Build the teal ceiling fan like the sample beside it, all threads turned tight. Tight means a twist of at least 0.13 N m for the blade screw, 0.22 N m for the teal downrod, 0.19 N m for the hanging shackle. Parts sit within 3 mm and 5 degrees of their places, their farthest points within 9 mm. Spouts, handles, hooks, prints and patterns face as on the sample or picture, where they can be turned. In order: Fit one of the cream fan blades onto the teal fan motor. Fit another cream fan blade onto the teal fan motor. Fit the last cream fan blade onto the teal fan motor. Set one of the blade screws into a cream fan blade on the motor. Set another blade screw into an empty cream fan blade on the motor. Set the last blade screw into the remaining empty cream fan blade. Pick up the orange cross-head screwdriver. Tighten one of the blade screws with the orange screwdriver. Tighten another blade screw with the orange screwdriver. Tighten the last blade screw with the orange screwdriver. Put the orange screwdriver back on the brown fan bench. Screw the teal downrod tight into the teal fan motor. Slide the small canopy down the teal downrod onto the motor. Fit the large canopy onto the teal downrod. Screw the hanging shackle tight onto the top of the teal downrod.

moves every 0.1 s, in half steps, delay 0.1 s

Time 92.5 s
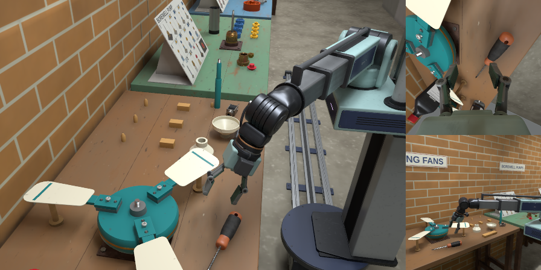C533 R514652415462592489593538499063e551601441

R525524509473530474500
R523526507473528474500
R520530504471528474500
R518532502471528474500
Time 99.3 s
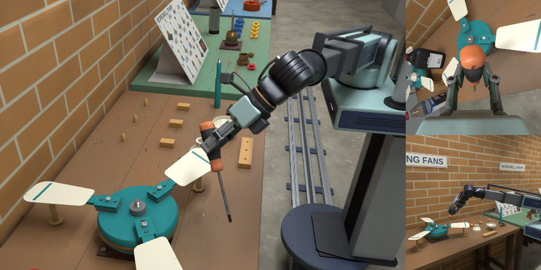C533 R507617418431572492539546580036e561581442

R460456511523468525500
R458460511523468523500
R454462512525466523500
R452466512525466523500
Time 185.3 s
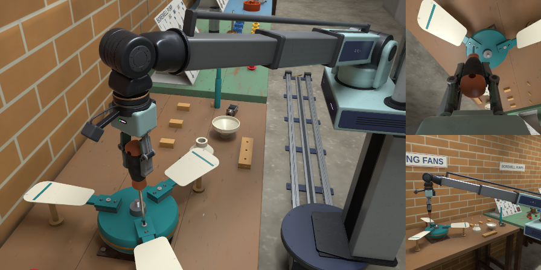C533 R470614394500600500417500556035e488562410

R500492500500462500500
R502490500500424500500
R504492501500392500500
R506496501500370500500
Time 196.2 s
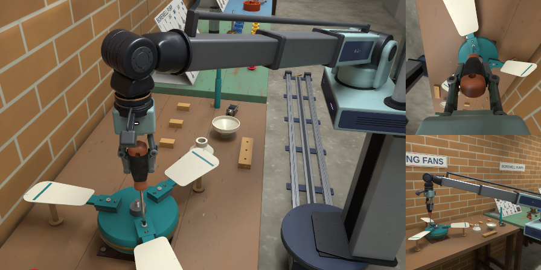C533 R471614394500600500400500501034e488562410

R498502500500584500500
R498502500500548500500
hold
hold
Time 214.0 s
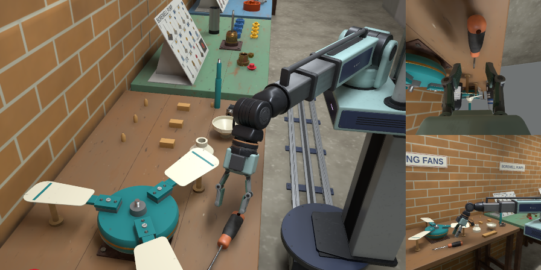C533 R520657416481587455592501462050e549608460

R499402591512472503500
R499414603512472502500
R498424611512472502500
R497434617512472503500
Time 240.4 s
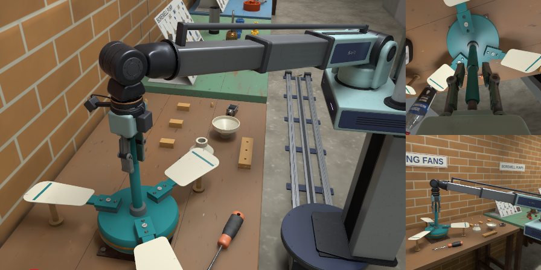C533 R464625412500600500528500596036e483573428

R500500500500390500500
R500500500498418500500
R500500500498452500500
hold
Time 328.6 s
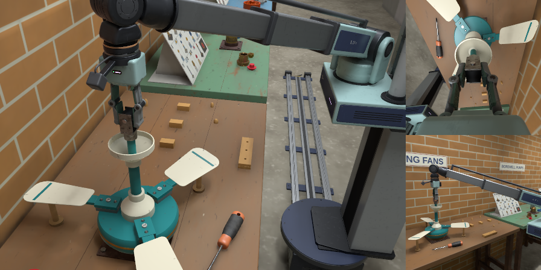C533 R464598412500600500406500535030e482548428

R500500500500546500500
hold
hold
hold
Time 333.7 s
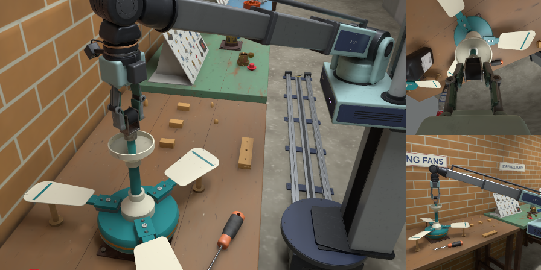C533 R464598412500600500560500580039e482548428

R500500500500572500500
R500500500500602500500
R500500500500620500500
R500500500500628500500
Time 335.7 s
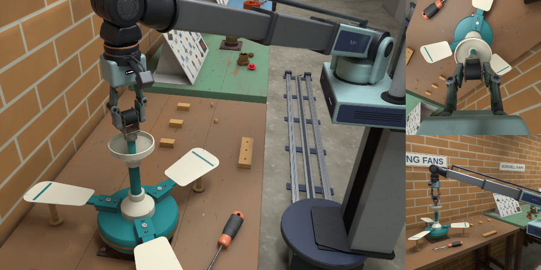C533 R464598412500600500414500449039e482548428

R500500500500610500500
R500500500500588500500
R500500500500562500500
R500500500500542500500
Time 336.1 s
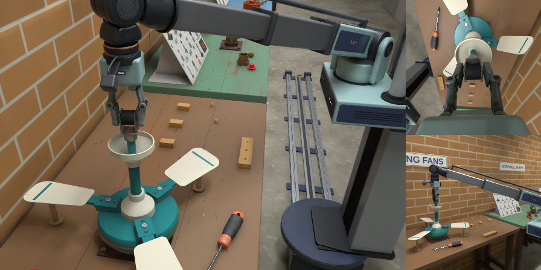C533 R464598412500600500400500507039e482548428

hold
R500500500500512500500
hold
hold
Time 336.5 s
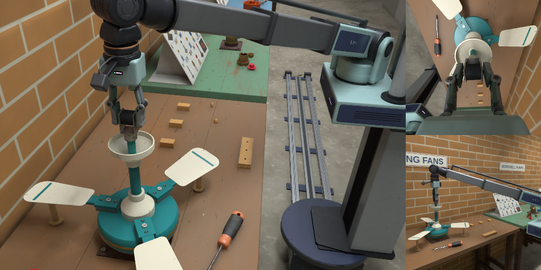C533 R464598412500600500402500520039e482548428

hold
R500500502500506500500
R500500502500508500500
R500500502500510500500
R500500500500510500500
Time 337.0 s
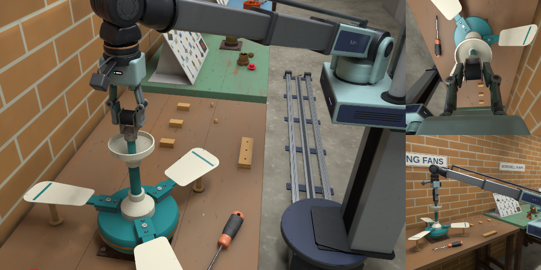C533 R464598412500600500402500521039e482548428

hold
R500500500
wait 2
R500500500500506500523
hold
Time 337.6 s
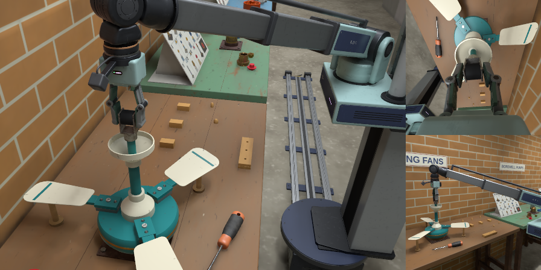C533 R464598412500600500403500523039e482548428

hold
hold
hold
hold
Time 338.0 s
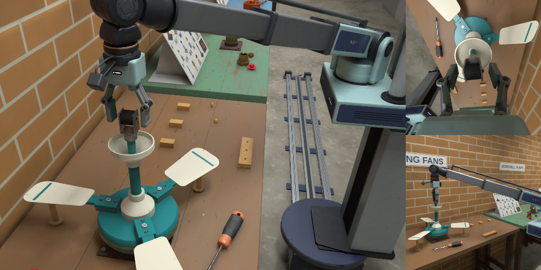C533 R464598412500600500403500526062e482548428

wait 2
R500490500500500500518
R502476502
R505452505498500502500
R511434509495500507500
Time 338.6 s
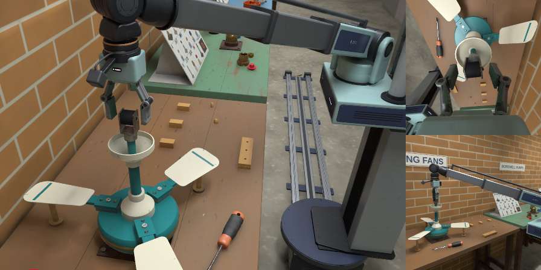C533 R464596412500600500403500526070e482547428

R529436526486500516500
R547448542477500525500
R562466556472500531500
R565474559469500534500
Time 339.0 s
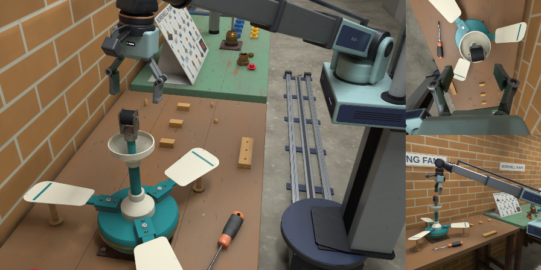C533 R469586417490599491404493526080e490538435

R560482552472500533500
R553484545476500527500
R538488533481500520500
R525494523488500513500
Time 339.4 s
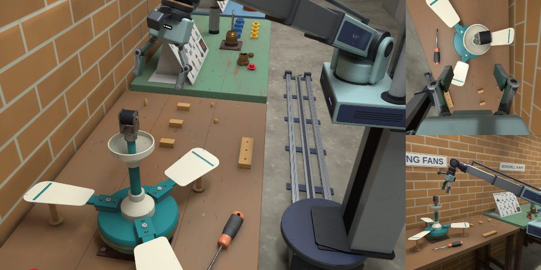C533 R479582426472593476406480528080e511538453

R513498512493500507500
R505498505
hold
hold
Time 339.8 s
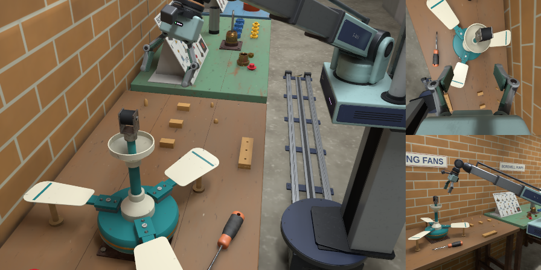C533 R482582428468591472407477529080e517540459

hold
hold
hold
hold
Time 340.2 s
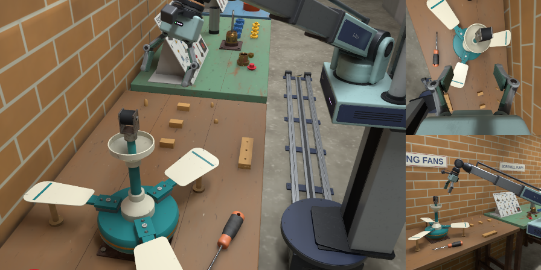C533 R482582428468591472407477529080e517539459

hold
hold
hold
hold
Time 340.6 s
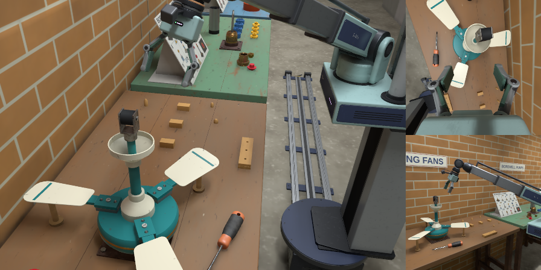C533 R482582428468591472407477529080e517539459

done
